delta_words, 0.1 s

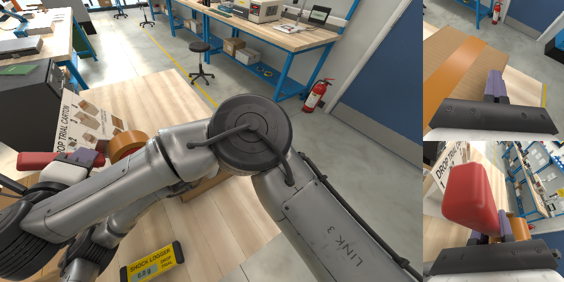R -283 293 193, -19 32 93, 52 -77 37, 22. L 27 409 295, 59 45 67, 76 -5 -64, 0. Base. Head -12 50. Camera 625, 0 77 64, 100 0 0

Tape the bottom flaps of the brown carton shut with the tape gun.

R right 9 down 6 away 5 tipaway 1 tipright 1 close 22 L down 7 tipnear 1 E500500
